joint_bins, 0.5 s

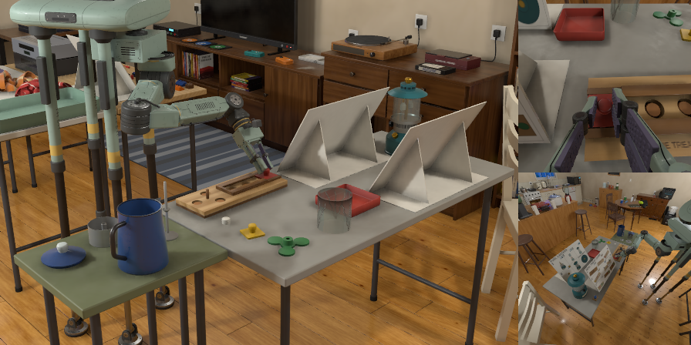R joints 82 88 -97 141 -142 88 93, 675 -149 66, 61 -37 -70, -52 -85 0, 22. Torso joints 621. Base. Camera 1321 -2276 920, -28 89 -37, 95 30 0

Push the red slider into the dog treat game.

177 132 126 136 129 96 101 21 128 128 128 128
